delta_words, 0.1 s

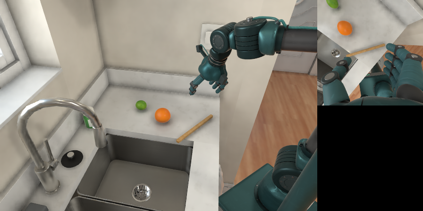R 173 503 738, -11 94 33, 89 -6 46, 80, tips 0 -55 144, 35 43 146, 12 43 146, -12 43 147, -35 43 147. Camera 1643, -1 63 78, 100 1 0

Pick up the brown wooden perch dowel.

R left 12 down 23 near 11 tipnear 1 ccw 17 tipright 6 close 19t500510500i500489500m500489500r500489500l500489500
